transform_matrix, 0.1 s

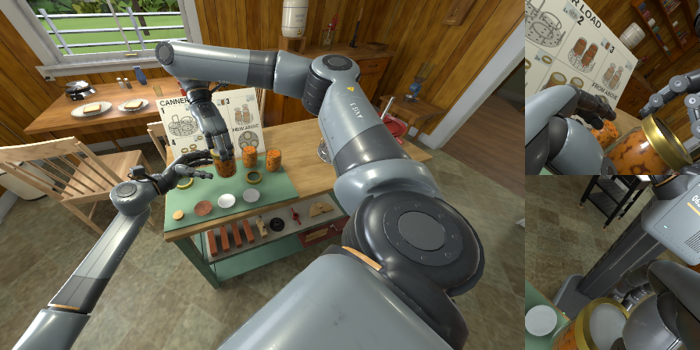R 530 -205 235, -1 0 -100, -99 16 1, 64, tips 17 6 124, 27 86 125, 6 86 125, -14 42 56. L 550 -159 182, -43 -89 -12, -90 43 5, 92, tips 17 7 124, 28 -100 125, 6 -101 125, -17 -101 121. Base. Head -37 46. Camera 115 -48 564, 55 -42 -72, -60 -80 0
right matrix: -0.156 -0.988 -0.013 0.530 -0.988 0.156 0.004 -0.205 -0.002 0.013 -1.000 0.235; gripper: 0.064; thumb: 0.017 0.006 0.124; index: 0.027 0.086 0.125; middle: 0.006 0.086 0.125; ring: -0.014 0.042 0.056
left matrix: -0.011 -0.902 -0.432 0.550 -0.132 0.430 -0.893 -0.159 0.991 0.048 -0.124 0.182; gripper: 0.092; thumb: 0.017 0.007 0.124; index: 0.028 -0.100 0.125; middle: 0.006 -0.101 0.125; ring: -0.017 -0.101 0.121
base: 0.000 0.000 0.000
head: -0.645 0.804

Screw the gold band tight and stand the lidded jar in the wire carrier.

right matrix: -0.156 -0.988 -0.012 0.529 -0.988 0.156 0.004 -0.205 -0.002 0.013 -1.000 0.237; gripper: 0.049; thumb: 0.020 0.040 0.119; index: 0.026 0.068 0.123; middle: 0.005 0.071 0.122; ring: -0.013 0.042 0.056
left matrix: -0.012 -0.902 -0.432 0.537 -0.120 0.430 -0.895 -0.185 0.993 0.041 -0.113 0.184; thumb: 0.017 0.008 0.124; ring: -0.018 -0.101 0.121
